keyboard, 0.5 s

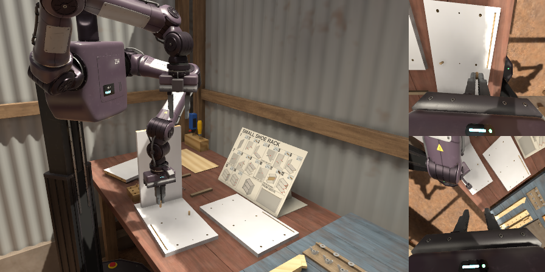R -76 227 909, -1 100 1, 100 1 -2, 36. L -164 591 1022, -1 100 0, -88 0 -48, 6. Base. Camera 711, 0 31 95, 100 -1 0

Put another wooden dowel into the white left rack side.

L> f44 x6
